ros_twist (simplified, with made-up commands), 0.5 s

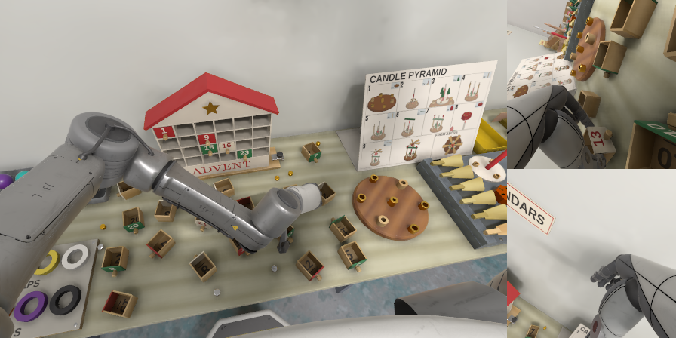R 579 -326 580, 0 0 -100, 100 0 0, 104, tips 9 -10 133, 25 112 135, 7 113 135, -11 113 131. L 454 -201 39, 56 5 -83, -10 100 -1, 25, tips 14 -21 134, 16 -76 135, 7 -47 69, -11 -44 62. Base. Camera 129 -16 660, 59 -11 -80, -18 -98 0

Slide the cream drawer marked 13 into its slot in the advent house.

right_twist: {linear: {x: 0.000, y: -0.001, z: 0.000}, angular: {x: 0.00, y: 0.00, z: 0.00}}
right_gripper: {position: 0.104}
right_thumb: {thumb_x: 0.000, thumb_y: 0.000, thumb_z: 0.000}
right_index: {index_x: 0.000, index_y: 0.000, index_z: 0.000}
right_middle: {middle_x: 0.000, middle_y: 0.000, middle_z: 0.000}
right_ring: {ring_x: 0.000, ring_y: 0.000, ring_z: 0.000}
left_twist: {linear: {x: 0.020, y: 0.090, z: 0.100}, angular: {x: 0.01, y: 0.06, z: 0.03}}
left_gripper: {position: 0.010}
left_thumb: {thumb_x: 0.000, thumb_y: 0.000, thumb_z: 0.000}
left_index: {index_x: 0.000, index_y: 0.000, index_z: 0.000}
left_middle: {middle_x: 0.000, middle_y: 0.000, middle_z: 0.000}
left_ring: {ring_x: 0.000, ring_y: -0.004, ring_z: -0.002}
cmd_vel: {linear: {x: 0.000, y: 0.000}, angular: {z: 0.000}}
